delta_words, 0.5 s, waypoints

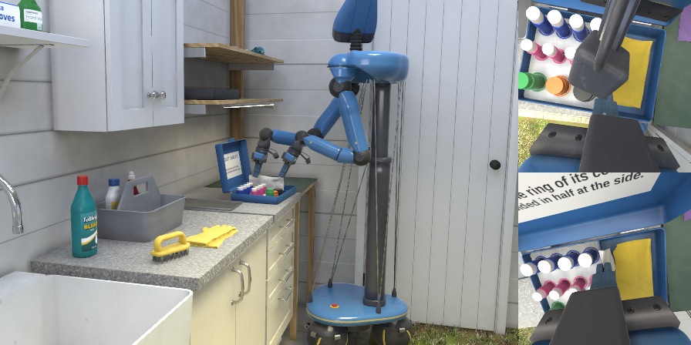R -12 428 2983, -23 97 2, 31 6 95, 2. L 124 419 2938, -45 89 9, 31 6 95, 2. Base. Camera 538, 0 14 99, 100 -1 0

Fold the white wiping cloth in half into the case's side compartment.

R right 10 down 22 away 31 tipnear 2 tipleft 1 close 2 L right 10 down 23 away 30 tipnear 2 close 2 B500500500
